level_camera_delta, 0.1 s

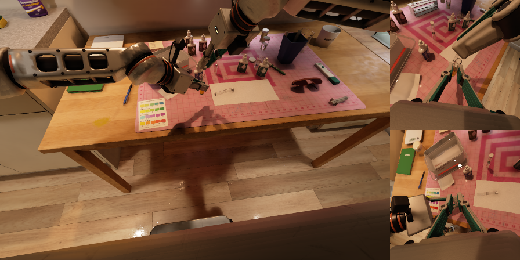R 35 311 471, -38 84 39, 87 19 45, 14. L 27 404 470, 61 64 47, 61 0 -79, 12. Camera 502, 0 83 56, 100 0 0

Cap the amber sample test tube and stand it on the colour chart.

R497513499500499501487 L500500500500500500488
